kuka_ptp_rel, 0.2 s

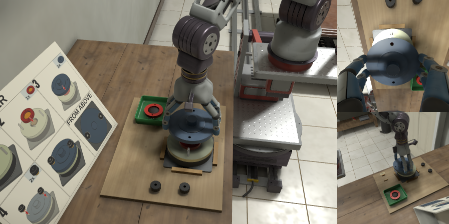R joints 35 31 100 0 50 56, 765 -319 107, 0 1 -100, -2 -100 -1, 112, tips 19 -64 148, 18 64 148, -18 64 148, -18 -64 148. Torso joints 351. Base. Camera 1399 -283 720, -73 -11 -67, -15 99 0

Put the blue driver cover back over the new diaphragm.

PTP_REL {A1 -0.65, A2 1.39, A3 -2.13, A4 0.00, A5 0.71, A6 0.40}
GRIP(97.4)
